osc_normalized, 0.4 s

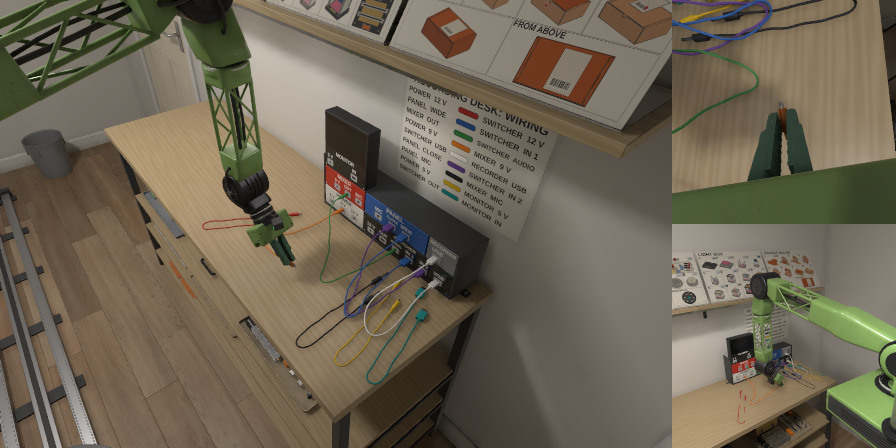R 804 38 868, 19 -55 -81, -95 -32 0, 9. Base. Camera 483 -692 1676, 41 65 -65, 85 -53 1

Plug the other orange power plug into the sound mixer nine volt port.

[0.254, 0.189, 0.141, -0.003, 0.006, 0.448, 1.00, 0.000, 0.000, 0.000]
